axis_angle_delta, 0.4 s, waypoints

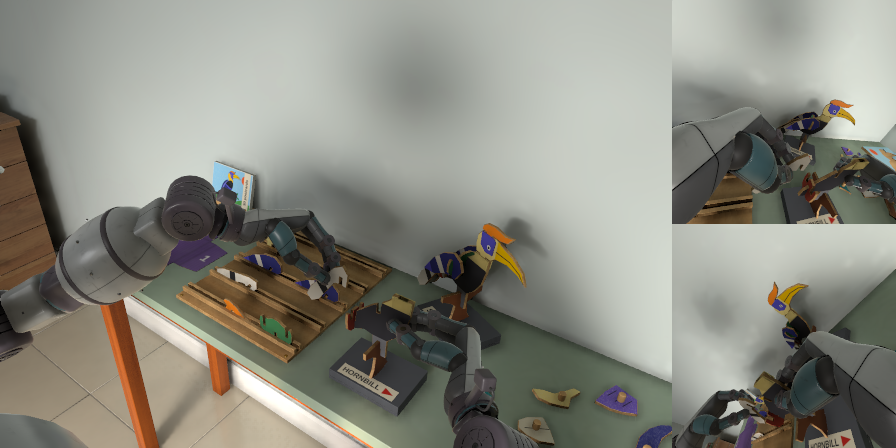R 696 -134 138, 9 100 -2, 99 -9 -10, 1, tips 21 44 153, 34 64 155, 9 68 154. L 708 30 160, 5 -76 -64, -100 -2 -6, 1, tips 22 -47 153, 34 -68 154, 9 -67 154. Base. Camera 114 -422 697, 70 51 -51, 59 -80 1

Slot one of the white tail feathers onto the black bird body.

right position: 0.0 0.0 0.0; gripper: 0.0; thumb: 0.1 1.6 -0.5; index: -0.3 -1.0 -0.4; middle: 0.0 -0.6 -0.3
left position: -0.2 -2.8 -1.5; rotation: -1.00 -0.06 -0.02 4.9; gripper: 0.0; thumb: 0.2 -1.7 -0.6; index: -0.2 0.8 -0.4; middle: -0.1 0.8 -0.4
base: 0.0 0.0 0.0
